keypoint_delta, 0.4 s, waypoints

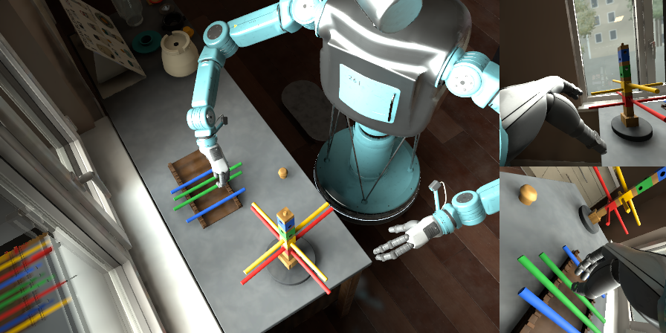R -247 1332 730, -20 97 -12, 50 0 -87, 15, tips 15 32 125, 24 61 126, 6 61 125. L 233 1199 442, -76 65 6, 48 49 73, 96, tips 15 12 123, 21 -106 124, 4 -106 125. Base. Camera 2094, -9 86 50, 99 11 0

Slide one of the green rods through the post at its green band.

R492534496498499503503499495t500500500i500500500m500500500 Lt500500500i500500500m500500500
